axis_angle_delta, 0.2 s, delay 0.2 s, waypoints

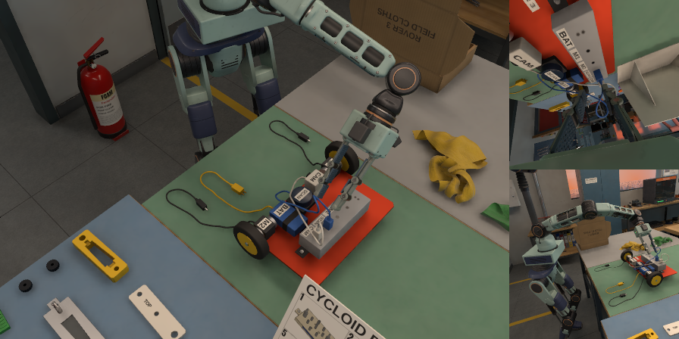R 751 -65 164, 26 -68 -68, 96 28 8, 37. Base. Camera 1275 -473 1029, -59 26 -77, 43 90 -2

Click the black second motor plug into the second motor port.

position: -3.7 -3.2 2.0; rotation: 0.76 -0.35 -0.55 18.3
base: 0.0 0.0 0.0
